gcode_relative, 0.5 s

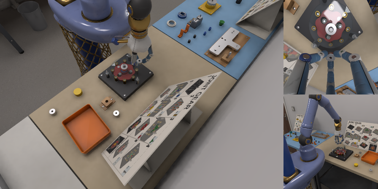R 423 -73 962, 1 1 -100, -28 96 1, 20, tips 0 -18 146, 15 8 145, -17 9 146. Base. Camera 736 -418 1517, -30 37 -88, 73 68 3

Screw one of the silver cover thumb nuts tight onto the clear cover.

G91 G1 X30.5 Y-43.2 Z-0.2 A-0.1 B-0.4 C13.3 S5.1
